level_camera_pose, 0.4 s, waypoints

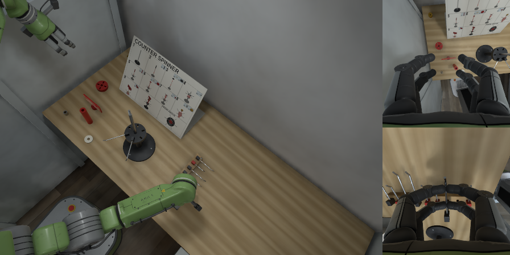R 45 1052 186, 1 100 9, -65 8 -75, 0, tips 18 -7 130, 18 7 131, -18 7 130, -18 -7 131. L -392 702 640, 25 94 23, 67 0 -74, 44, tips 18 30 147, 18 -30 146, -18 -30 146, -18 30 146. Base. Camera 1938, 7 90 43, 100 -8 0
R511763297501600509435508425000t500500500i500500500m500500500r500500500 L402675410525594523567500426044t500500500i500500500m500500500r500500500 B500500500

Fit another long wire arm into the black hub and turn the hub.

Rt500510493i500482488m500484489r500518489 L401675410525594523567500426044t500500499 B505492500
